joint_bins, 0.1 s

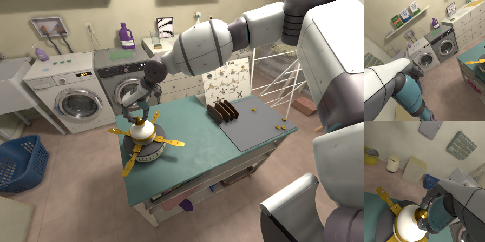R joints 125 41 -123 109 107 -31 -15, 644 -45 237, 1 -1 -100, 34 94 0, 28, tips 21 34 154, 34 83 154, 9 82 155. L joints 13 84 45 125 89 -98 31, 454 476 558, 0 0 -100, -100 0 0, 119, tips 21 14 152, 30 -130 154, 6 -130 154. Torso joints 530. Base. Head -25 46. Camera 149 -35 687, 63 -29 -72, -42 -91 0

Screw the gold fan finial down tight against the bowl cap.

118 129 140 121 142 114 96 62 128 128 128 128 128 128 128 128 128 128 128 128 128 128 128 128 255 128 128 128 128 128 128 128 128 128 128 128 128 128 128 128
